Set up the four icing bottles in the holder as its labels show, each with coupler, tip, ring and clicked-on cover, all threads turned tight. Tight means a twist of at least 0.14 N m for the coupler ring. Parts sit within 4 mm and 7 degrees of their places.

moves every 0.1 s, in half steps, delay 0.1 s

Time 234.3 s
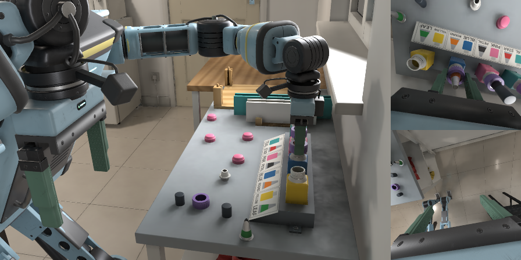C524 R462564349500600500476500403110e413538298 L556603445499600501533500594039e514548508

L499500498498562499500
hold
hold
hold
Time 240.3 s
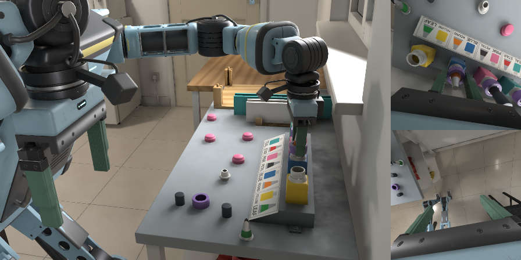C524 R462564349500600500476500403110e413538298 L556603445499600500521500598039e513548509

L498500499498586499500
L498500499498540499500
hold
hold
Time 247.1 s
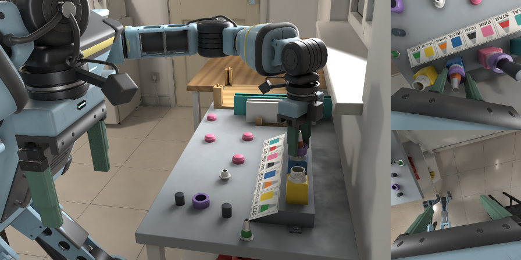C524 R462564349500600500476500403110e413538297 L556604445500600500572500569038e513549509

hold
hold
L500500500500500500500
L500500500500492500500
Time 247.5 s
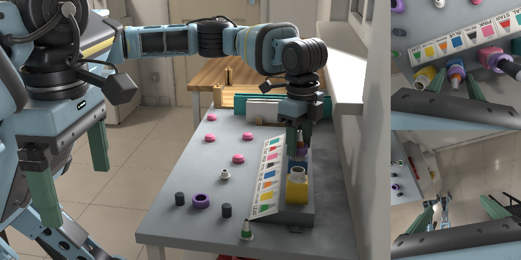C524 R462564349500600500476500403110e413538298 L556604445500600499573501569048e513549509

L500500500502454501500
L500500500502414501500e501496496
L500500500500394500500
L500500500499388502500
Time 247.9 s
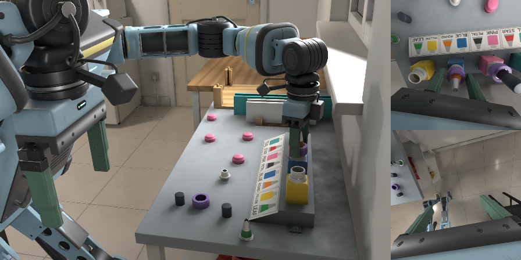C524 R462564349500600500476500403110e413538298 L556604445500600500546500589048e514549509

L500500500499388502500e500498500
L500500500500390500500
L500500500502390501500
L500500500501390502500e498498499
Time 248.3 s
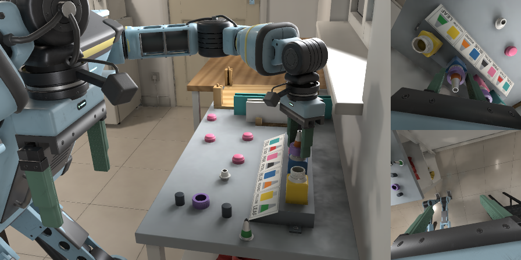C524 R462564349500600500476500403110e413538298 L556604445500600499464501593048e513548509

L500500500499390502500
L500500500500390500500
L500502500502390501500e501498498
L500500500499390502500
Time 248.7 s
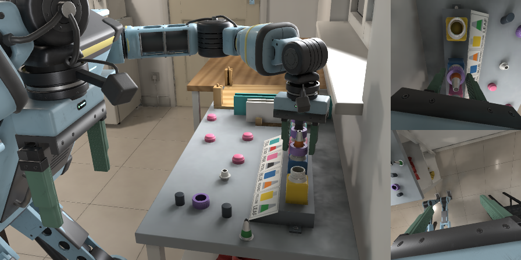C524 R462564349500600500476500403110e413538298 L556604445500600499407500536048e513549509

L500498500499388502500
L500498500502388501500e498496501
L500500500502390501500
L500500500499390502500
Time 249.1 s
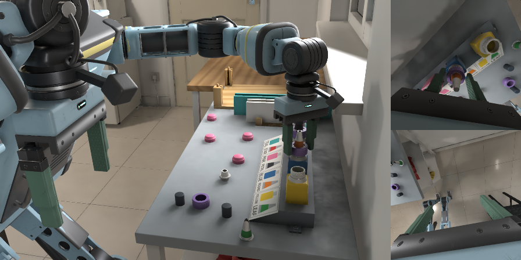C524 R462564349500600500476500403110e413538298 L556604445500600500411500455048e513548509

L500502500499390502500e499498502
L500500500500390500500
L500500500500388500500
L500500500499390502500e499498502
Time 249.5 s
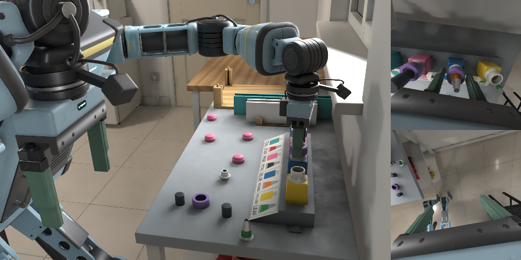C524 R462564349500600500476500403110e413538298 L556604445500600500473500404048e513548509

L500500500501390502500
L500500500502398501500
L500500500500436500500
L500500500500476500500
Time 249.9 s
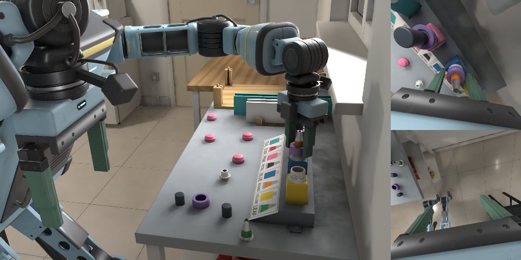C524 R462564349500600500476500403110e413538298 L556604445500600500552500414048e514548509

L500500500500496500500
L500500500500502500485
hold
hold
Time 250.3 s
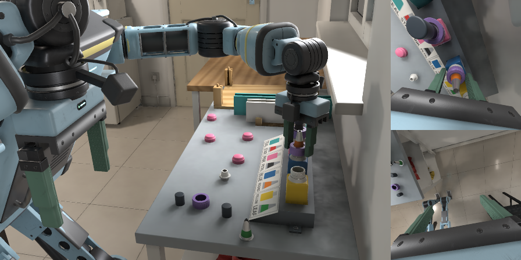C524 R462564349500600500476500403110e413538298 L556604445500600500560500420039e513548509

hold
L500500500500506500492
L500500500500546500500e500494500
L498500499498588499500
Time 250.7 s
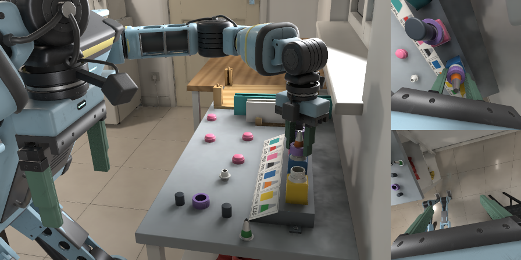C524 R462564349500600500476500403110e413538298 L556604445500600500555500416039e513548509

L498500499498606499500
L501500498500610500500e498500499
L501500498500610500500
L501500498498612499500
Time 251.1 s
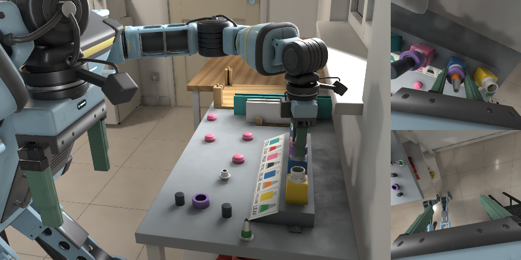C524 R462563349501600500476500403110e413538298 L556604445499600500479500402039e513548509

L501500498498612499500e499498502
L499500498498610499500
L498500499498610499500
L500500500498612499500e499500504
